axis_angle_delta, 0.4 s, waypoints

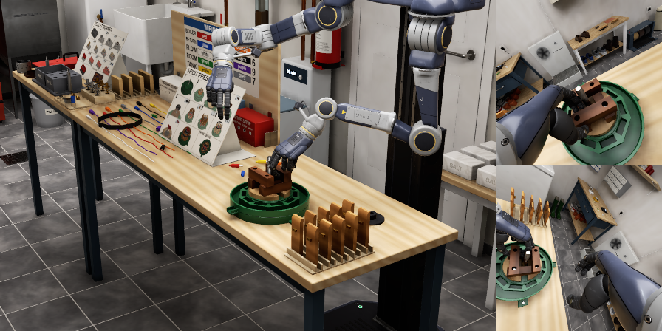R 501 -212 294, 0 0 -100, 64 76 0, 49, tips 15 15 124, 24 79 126, 6 79 125, -10 40 66, -22 39 59. L 394 -55 125, 1 -23 -97, -100 1 -1, 32, tips 14 -23 124, 24 -70 125, 6 -70 125, -10 -41 59, -22 -41 53. Base. Camera 1618 1647 979, -50 -78 -37, -84 54 -1

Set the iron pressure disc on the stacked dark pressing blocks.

right position: 0.0 0.0 0.0; thumb: 0.0 0.0 0.0; index: 0.0 0.0 0.0; middle: 0.0 0.0 0.0; little: 0.0 0.0 0.0
left position: 1.6 1.3 3.9; rotation: 0.99 0.14 0.07 0.7; gripper: 3.3; thumb: 0.1 0.1 0.0; index: 0.0 0.0 0.0; middle: 0.0 0.0 0.0; ring: 0.0 0.1 0.6; little: 0.0 0.1 0.5
base: 0.0 0.0 0.0
